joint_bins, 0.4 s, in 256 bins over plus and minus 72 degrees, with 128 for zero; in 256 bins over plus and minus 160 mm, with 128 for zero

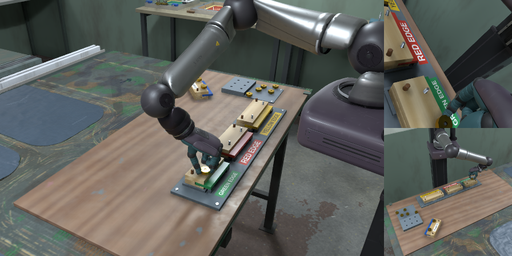R joints 2 85 65 93 119 -93 40, 342 215 58, 0 -1 -100, -72 -70 1, 8, tips 13 31 124, 16 63 125, 7 45 63, -10 43 56, -22 42 51. Torso joints 779. Base. Camera -96 808 602, 55 -67 -50, -77 -64 1

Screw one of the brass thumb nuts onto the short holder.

128 128 128 128 128 128 128 44 117 96 139 124 158 139 128 128 129 128 128 128 128 128 128 128 128 128 128
